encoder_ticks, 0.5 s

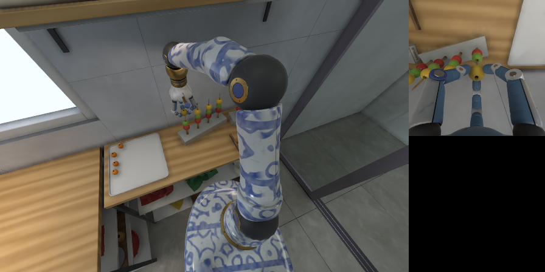R joints -5 25 25 87 -12 70 -43, 507 187 211, 2 -1 -100, 26 97 0, 27, tips 0 -21 146, 19 11 146, -18 10 146. Torso joints 484. Base. Camera 12 144 698, 58 -6 -81, -10 -99 0
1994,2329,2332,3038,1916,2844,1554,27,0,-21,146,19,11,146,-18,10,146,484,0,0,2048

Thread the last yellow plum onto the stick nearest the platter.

1989,2356,2323,3090,1902,2769,1567,12,0,-16,143,11,7,142,-9,5,142,483,0,0,2048
